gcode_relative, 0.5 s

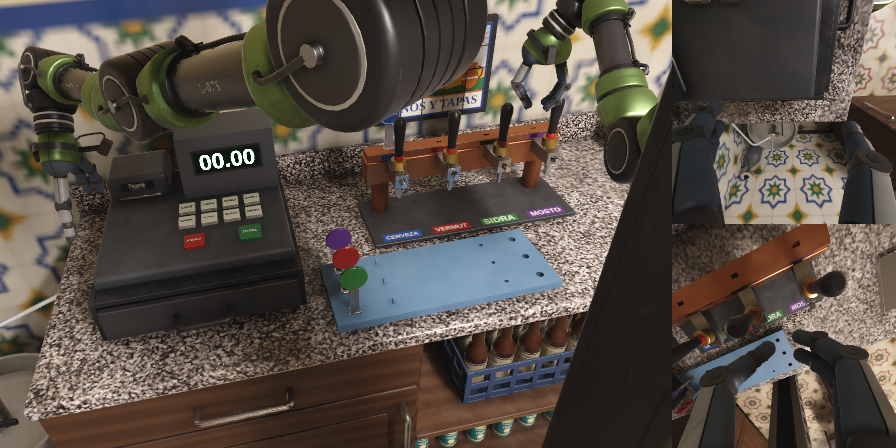R 643 -283 1205, 5 -6 -100, -32 -95 4, 18, tips 0 -18 145, 12 17 146, -12 17 146. L 581 626 1150, 0 0 -100, -99 12 0, 126, tips 0 75 145, 12 -74 147, -12 -74 147. Base. Camera -289 327 1687, 79 -15 -60, -21 -98 -4

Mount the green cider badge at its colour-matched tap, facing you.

T1 G91 G1 X-60.8 Y118.1 Z-39.4 A0.3 B-1.4 C15.6 S19.0
T2 G91 G1 X-0.5 Y0.6 Z-0.1
